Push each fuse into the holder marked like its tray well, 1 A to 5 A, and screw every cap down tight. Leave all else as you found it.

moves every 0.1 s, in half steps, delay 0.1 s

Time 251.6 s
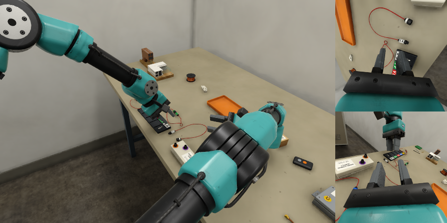C536 R532627404407500536531450581034 L495635423556582509429554455029

L498500492485476494500
L500500496493488495500
hold
L500500500500500500500
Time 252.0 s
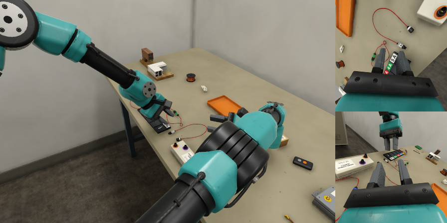C536 R532627404407500536531450581034 L495634421559580510440552439029

L500500500
hold
hold
L502498503502500499500
L510490513505496493500
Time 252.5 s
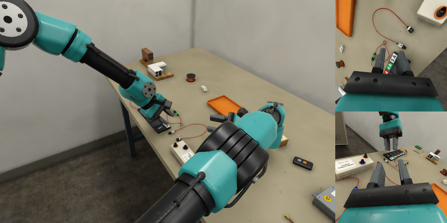C536 R532627404407500536531450581034 L495634422559580511440552439029

L519480526512492484500
L526472534518490479500
L527466536520488475500
L521466534520490478500
